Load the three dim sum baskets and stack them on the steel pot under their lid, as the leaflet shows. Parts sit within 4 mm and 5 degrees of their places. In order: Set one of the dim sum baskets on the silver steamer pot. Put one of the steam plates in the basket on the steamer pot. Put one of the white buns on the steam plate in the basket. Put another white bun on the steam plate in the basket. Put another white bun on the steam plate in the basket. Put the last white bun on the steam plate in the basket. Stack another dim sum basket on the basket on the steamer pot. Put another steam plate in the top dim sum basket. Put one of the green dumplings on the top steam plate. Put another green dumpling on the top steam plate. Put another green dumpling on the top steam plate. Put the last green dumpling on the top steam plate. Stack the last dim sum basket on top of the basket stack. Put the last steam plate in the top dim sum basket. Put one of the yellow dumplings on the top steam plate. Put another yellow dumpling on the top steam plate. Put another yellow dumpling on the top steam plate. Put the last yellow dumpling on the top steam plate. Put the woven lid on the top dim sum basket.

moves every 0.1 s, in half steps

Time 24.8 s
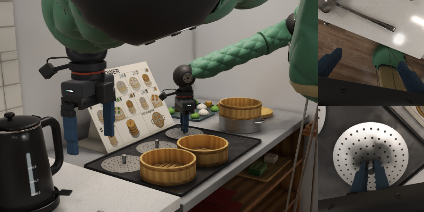C514 R523627651500600501475499597015e639529673 L465571449500600500546500589110e498495329

R510420503e509464512
R519396506e521450516
R538390514500502500500e540442515
R559394521
R581412531498504499500
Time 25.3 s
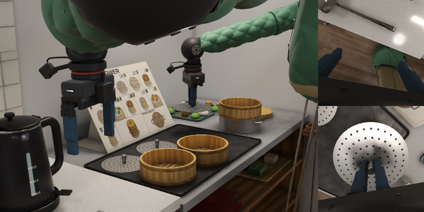C514 R531603654500600501476499597015e651514677 L465571449500600500546500589110e498495328

R599438536498504499500
R610466541500504500500
R615484544500506500500
R617496545500506500500
R614504543500506500500
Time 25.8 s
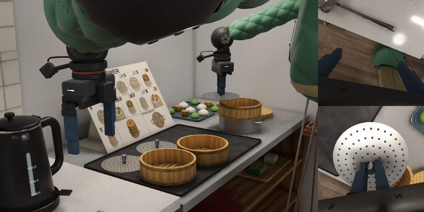C514 R563595667500600500481500598015e677493674 L466570449500600500545500589110e498495329

R606510540
R591512534500504500500
R564518522
R535518511
R516510504
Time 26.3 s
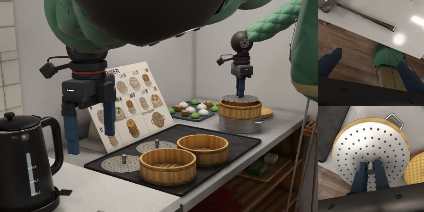C514 R581600674500600500484500599015e689480669 L465571449500600500545500589110e498495329

hold
hold
R502496497
hold
hold
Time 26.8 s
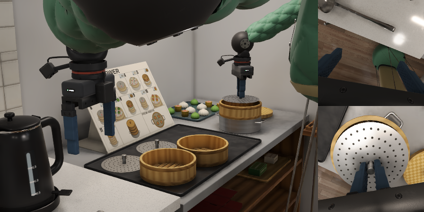C514 R581600674500600500484500599015e690480669 L465571449500600500546500589110e498495329

hold
R500496496
hold
hold
hold
R502508497500502500500
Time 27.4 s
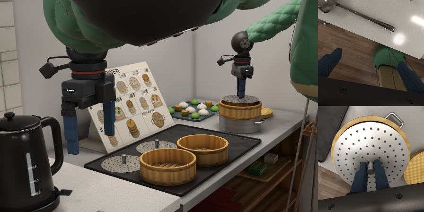C514 R581600674500600500484500599015e689480669 L465571449500600500546500589110e498495329

R502522497
R501538498
R501546498
R502544497
R501534498
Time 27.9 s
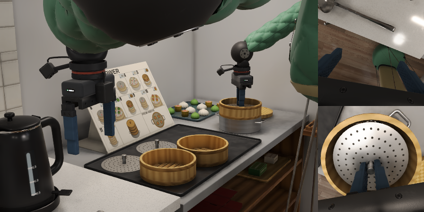C514 R581611674500600500484500599015e686485670 L465571449500600500546500589110e498495329

R501522498
R502512497
R502504497
hold
hold
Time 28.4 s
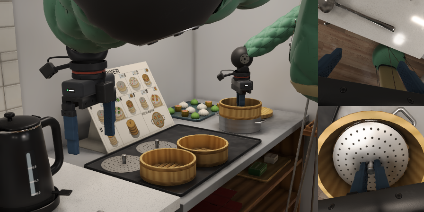C514 R581615674500600500484500599015e685487671 L465571449500600500546500589110e498495329

R501498498500500500513
hold
hold
hold
R501492498
R501476498
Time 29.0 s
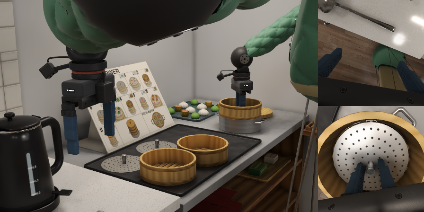C514 R581615674500600500484500599028e685487671 L465571449500600500546500589110e498495329

R499456502500502500500
R491426509500504500500
R480404516500506500528
R465402533500512500500
R451408546500516500500
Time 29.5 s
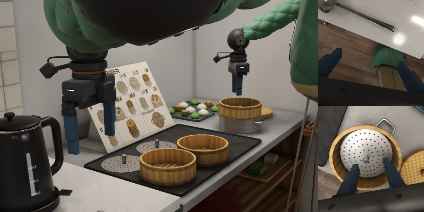C514 R577595679500600500490500600055e688481670 L466571449500600500545500589110e498495329

R441416557500520500500
R436420561500522500500
R440430558500520500500
R448438549500516500500
R463450537500512500500
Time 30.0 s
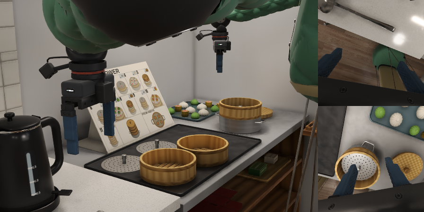C514 R560575694500600499508501600056e681487673 L465571449500600500546500589110e498495329

R479468521500508500500
R491482509
hold
hold
hold
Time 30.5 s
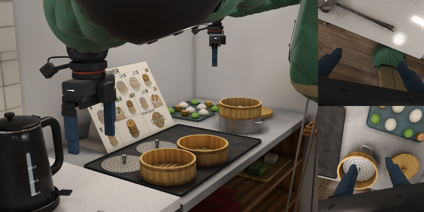C514 R557571698500600499512501599056e678488673 L466571449500600500546500589110e498495329

hold
hold
R498512508502502501500
R495534518e475516509
R489562533500504500500e459532512
R484580549501506498500
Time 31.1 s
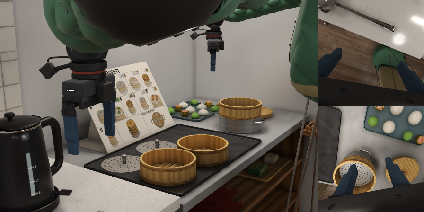C514 R555579702500600500514500599056e675491675 L465571449500600500545500589110e498495329

R484598553501506498500
R483600555502506501500
R484602553
R484598549502504501500
R488596542502506501500
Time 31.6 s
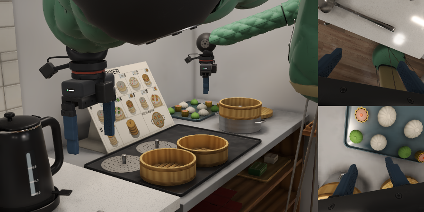C514 R550607717501600499518500598056e661506676 L465571449500600500546500589110e498495329

R490582534
R495562522502502501500
R497540510
R501516503
R501502498
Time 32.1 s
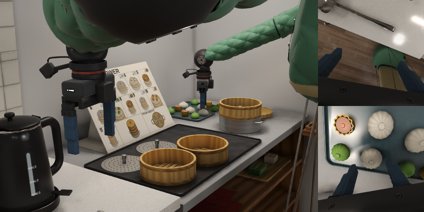C514 R549623723500600500520500598056e654515676 L465571449500600500546500589110e498495328

hold
hold
R502508497
R502522497
R501530498
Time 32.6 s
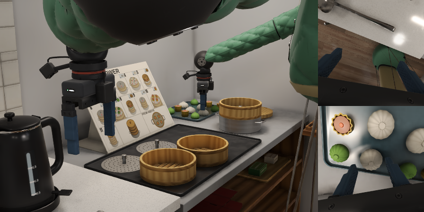C514 R549626723500600500520500598056e653516676 L465571449500600500545500589110e498495329

R501530498
R501522498
R502514497e479510500
R502504497
hold
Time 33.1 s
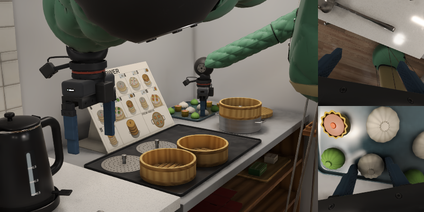C514 R549632723500600500520500598056e651518675 L465570449500600500546500589110e498495329

hold
R501496498500500500497
hold
hold
R501496498500500500497
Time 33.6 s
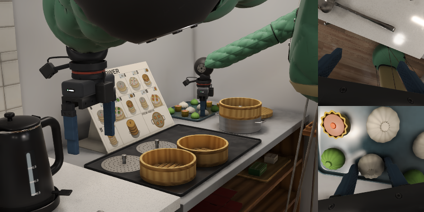C514 R549632723500600500520500598050e651518675 L465571449500600500546500589110e498495329

hold
R502496497502500501497
hold
hold
R501496498500500500497
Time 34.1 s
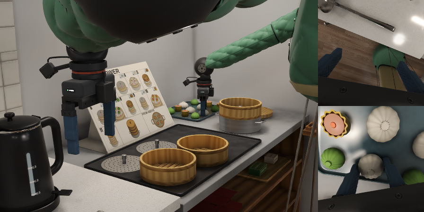C514 R549632723500600501520500598047e651518675 L465571449500600500546500589110e498495329

hold
hold
R499496497501500498497
hold
hold
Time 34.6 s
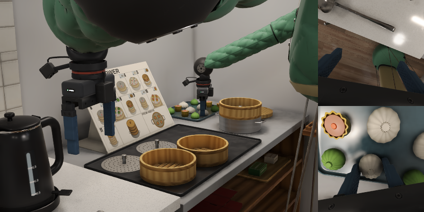C514 R549632723501600501520499598043e651518675 L465571449500600500546500589110e498495329

R505474496500500500497
R507448488
R515420469500496500500
R523406446500492500500
R531402428499490502497
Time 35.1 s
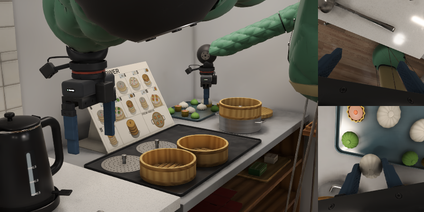C514 R552614715500600501517499599041e660509676 L465571449500600500546500589110e498495329

R537412413500488500496
R542422404500486500508
R542432400498484499508
R544444396498484499500
R546454393498482499500
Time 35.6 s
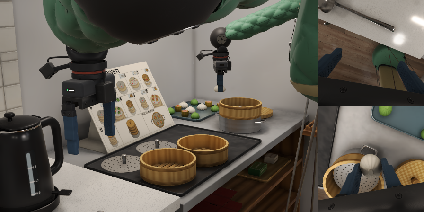C514 R564596689500600502503498600039e677492673 L465571449500600500545500589110e498495329

R545486399498484499500
R538516411498486499500
R524534445
R510534478
R504522493
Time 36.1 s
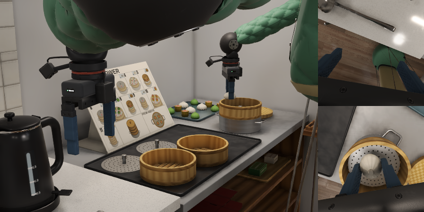C514 R570602673501600501495499600039e682488672 L465571449500600500545500589110e498495329

hold
hold
hold
hold
hold
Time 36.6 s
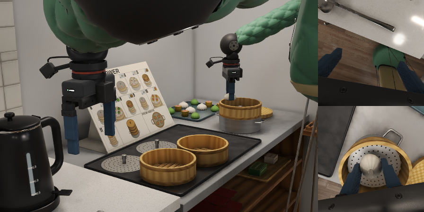C514 R570602673501600501495499600039e682488672 L465571449500600500546500589110e498495329

R499500497499498502500
R498504499499496502500
R499514497
R501522498
R501532498502500501500
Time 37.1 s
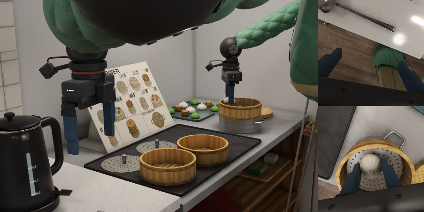C514 R570607673500600500493500600039e681490672 L465571449500600500546500589110e498495329

R501538498
R501536498
R502532497
R504520497
R503512499
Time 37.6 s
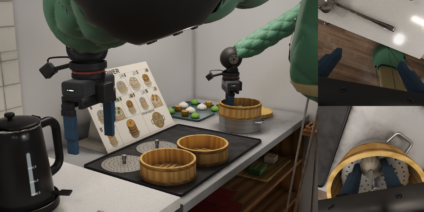C514 R570616673500600501493499600039e679495673 L465571449500600500546500589110e498495329

R501504498
R499500497500500500517
hold
R501496498
hold
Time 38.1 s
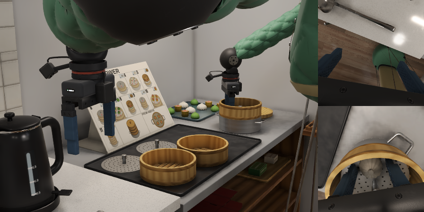C514 R570616673500600501493499600056e678495673 L465571449500600500546500589110e498495329

hold
hold
R502476497
R501452498
R498420503
R493402512500502500500
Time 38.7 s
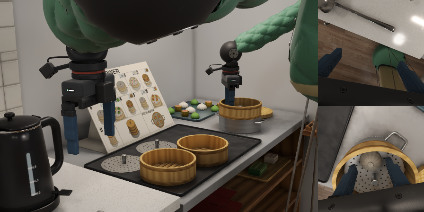C514 R570607674500600501493499600056e681491672 L465571449500600500546500589110e498495329

R477418542500504500500
R456452574500506500500
R447494592498508499500
R442518600500508500500e433556518
R442530600500508500500e429554517
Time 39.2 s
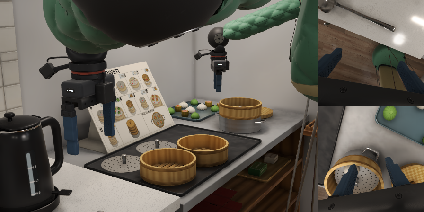C514 R558598693500600500499500600056e674495674 L465571449500600500545500589110e498495329

R445528600502508501500e423560515
R446528598503508499500e421562511
R447526596503508499500
R445530595502508501500
R447540592502508501500
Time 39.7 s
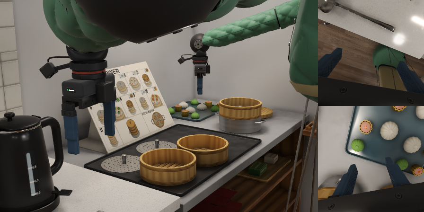C514 R542606721500600499507501600056e654510677 L466571449500600500546500589110e498495329

R456558576503506499500
R470568554503506499500
R483562530
R497542510
R503518499
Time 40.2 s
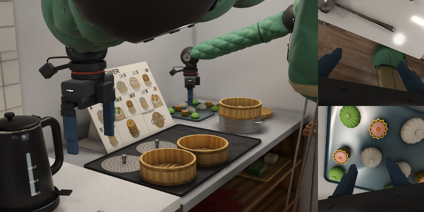C514 R535622734501600499511501599056e638522676 L465571450500600500546500589110e498495328

hold
hold
hold
hold
hold
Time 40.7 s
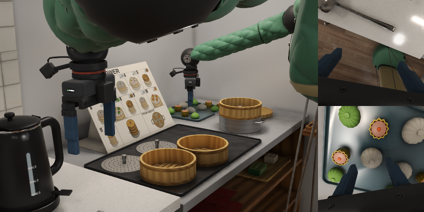C514 R535623734500600500511500599056e638522675 L465571449500600500545500589110e498495328

hold
R503496499
R503496499
hold
hold
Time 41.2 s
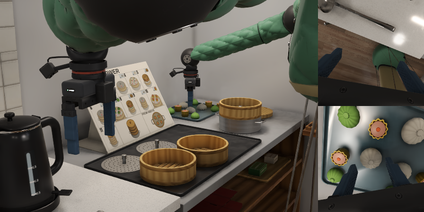C514 R535623734500600500511500599056e638522675 L465571449500600500546500589110e498495328

hold
R501508498
R501522498
R502530497e472516496
R502530497
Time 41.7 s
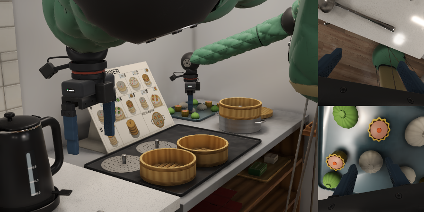C514 R535629734500600500511500599056e636524675 L465571449500600500546500589110e498495328

R499522497
R499514497
hold
R504498497
R504496497502500501497
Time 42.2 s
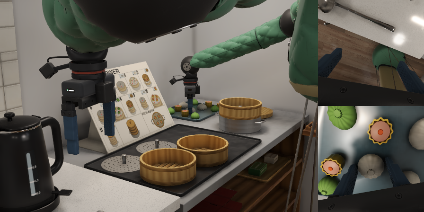C514 R535632734500600500511500599056e635526674 L465571449500600500546500589110e498495328

hold
hold
R501496498500500500497
hold
R501496498500500500497
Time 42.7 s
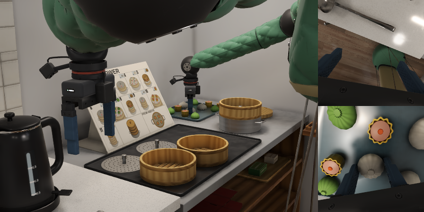C514 R535632734500600500511500599049e635526674 L465571449500600500546500589110e498495328

hold
hold
R501496498500500500497
hold
hold
R502496497500500500497
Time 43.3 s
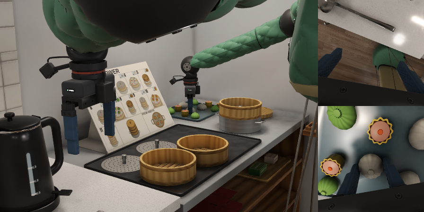C514 R535632734500600500511500599046e635526674 L465571449500600500546500589110e498495328

hold
hold
R501496498500500500497
R501492498
R506476494
R512456486
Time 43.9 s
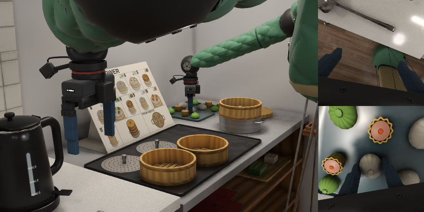C514 R535630734500600500511500599042e636525675 L465571449500600500546500589110e498495328

R530434466500498500497
R550420448500496500496
R566422434500494500508
R572430423499494502508
R574440420497494501500
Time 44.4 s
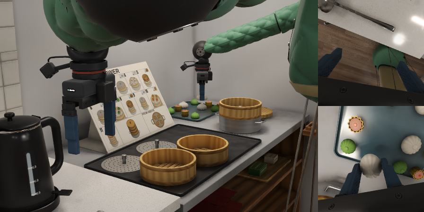C514 R549612720500600501507499600040e659509676 L466570449500600500545500589110e498494328

R575446418498492499500
R576452417498492499500
R579452416498494499500
R580452414498494499500
R582454415500494500500
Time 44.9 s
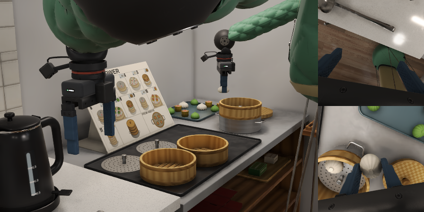C514 R570599698500600501500499600040e681489672 L465571449500600500546500589110e498495329

R583462413499492502500
R581474412497492501500
R575502418498494499500
R562528434498496499500e523480488
R538538460
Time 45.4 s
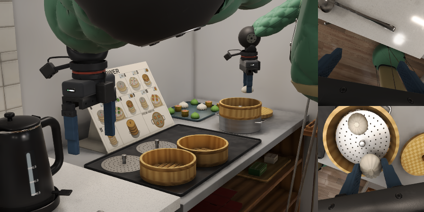C514 R590597676500600500495500600040e695472666 L466571449500600500545500589110e498495329

R516534484500498500500
R506522494
hold
hold
hold
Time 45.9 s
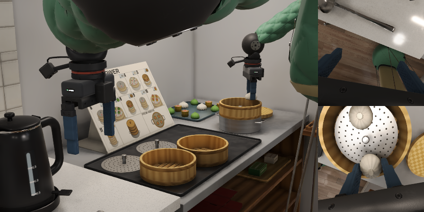C514 R592602675500600500494500600040e694473666 L465571450500600500546500589110e498495329

hold
hold
R500500500
R498504499
R499512497
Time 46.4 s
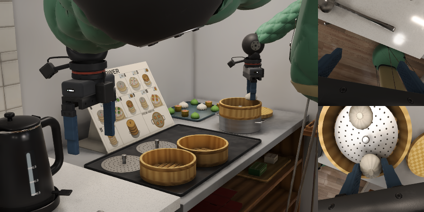C514 R592603675500600500494500600040e694473667 L465571449500600500546500589110e498495329

R502522497501500498500
R504534497
R503540499500500500500
R501536498
R501528498
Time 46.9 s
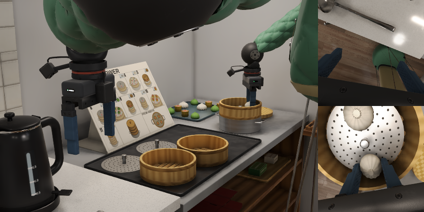C514 R592612675501600500494500600040e691479668 L465571449500600500546500589110e498495329

R501520498
R502514497
hold
R502498497500500500516
hold
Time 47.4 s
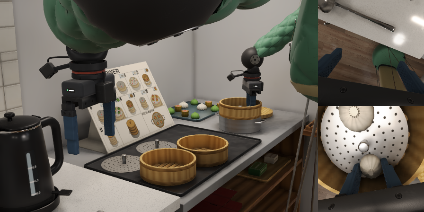C514 R592616675501600500494500600040e689481669 L465571449500600500546500589110e498495329

hold
hold
hold
hold
R501472498
R500444500
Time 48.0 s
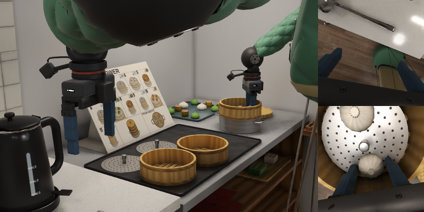C514 R592614675501600500494500600056e690480669 L465571449500600500546500589110e498495329

R495410509
R485396524500502500500
R466426557500506500500
R447470592500510500500
R436510606500512500500
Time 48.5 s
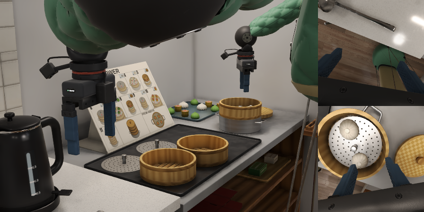C514 R585596687501600500498500600056e691476668 L466571449500600500545500589110e498495329

R433526616500512500500
R437534614500512500500
R438532612502512501500
R438530607503512502500e417578522
R439530606503510502500
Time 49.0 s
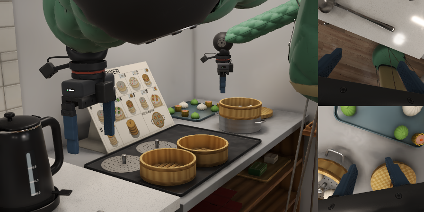C514 R567605718500600499509501600056e674496674 L465571450500600500546500589110e498495329

R437530609502510501500
R439534606503512499500
R444546597503510499500
R453556581503508499500
R472552551
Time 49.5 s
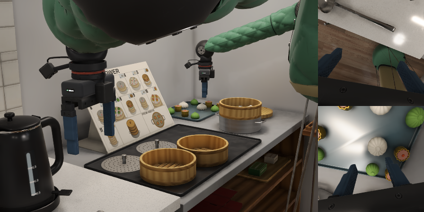C514 R551616746500600498519501598056e647516676 L465571449500600500546500589110e498495329

R488542521504502500500
R503522504
hold
hold
hold
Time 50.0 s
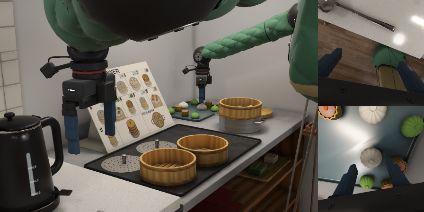C514 R550623749500600500519500598056e643520676 L466570449500600500545500589110e498494328

R498510499
R498524499e470516497
R498530499e468518496
R500528500
R502522497
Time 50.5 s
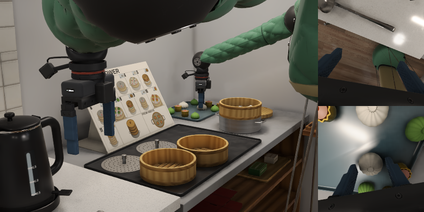C514 R549630749500600500519500598056e639523675 L465571449500600500546500589110e498495329

R502512497
R502504497
hold
hold
R501494498500500500497
R501494498500500500496
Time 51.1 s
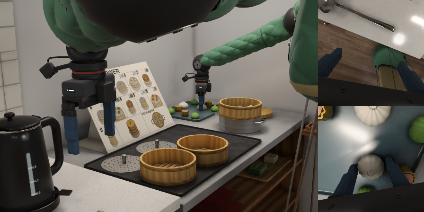C514 R549632749500600500519500598056e638524675 L465571449500600500546500589110e498495328

hold
R502496497500502500497
hold
R502496497500500500497
hold
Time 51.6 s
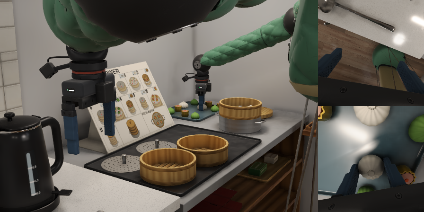C514 R549632749500600500520500598048e638524675 L465571449500600500546500589110e498495328

hold
R499496497500500500497
hold
hold
R502496497500500500497
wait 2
R501496498500500500497
R502494497
